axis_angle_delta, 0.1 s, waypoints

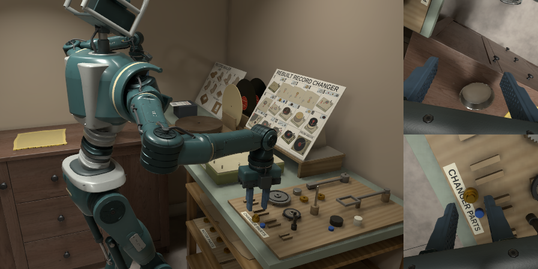R 236 -530 61, 0 0 -100, 92 -38 0, 34. L 308 330 252, 0 0 -100, -100 1 0, 80. Base. Camera -397 -1093 583, 57 75 -35, 80 -60 1

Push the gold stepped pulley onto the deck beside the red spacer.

right position: 0.0 0.0 -3.4
left position: 0.0 0.0 0.0; rotation: 0.50 -0.32 -0.80 0.6
base: 0.0 0.0 0.0
